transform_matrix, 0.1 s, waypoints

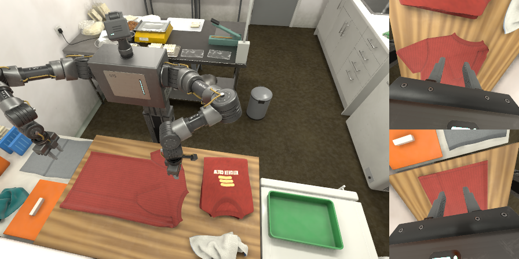R 474 -319 260, 2 -1 -100, -100 -1 -2, 40. L 467 325 259, 2 1 -100, 100 1 2, 40. Base. Camera 857 511 1143, -59 -14 -79, -19 98 -3
right matrix: 0.015 -1.000 0.017 0.474 -1.000 -0.015 -0.005 -0.319 0.006 -0.016 -1.000 0.260; gripper: 0.040
left matrix: -0.006 1.000 0.016 0.467 1.000 0.006 0.005 0.325 0.005 0.016 -1.000 0.259; gripper: 0.040
base: 0.000 0.000 0.000

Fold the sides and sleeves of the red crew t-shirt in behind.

right matrix: 0.014 -1.000 0.006 0.460 -1.000 -0.014 -0.007 -0.320 0.007 -0.006 -1.000 0.267
left matrix: -0.006 1.000 0.004 0.452 1.000 0.006 0.003 0.324 0.003 0.004 -1.000 0.265
